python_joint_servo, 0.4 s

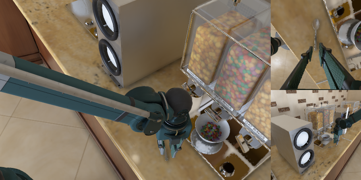R joints 19 13 134 0 90 100, 621 -200 63, 0 0 -100, 88 -48 0, 27. Torso joints 81. Camera 285 -474 954, 35 51 -79, 82 -57 0
arm.servo_j([0.326, 0.221, 2.342, -0.003, 1.567, 1.743])
arm.gripper.move(0.027)
torso.move(0.081)

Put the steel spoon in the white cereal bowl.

arm.servo_j([0.327, 0.233, 2.361, -0.003, 1.567, 1.743])
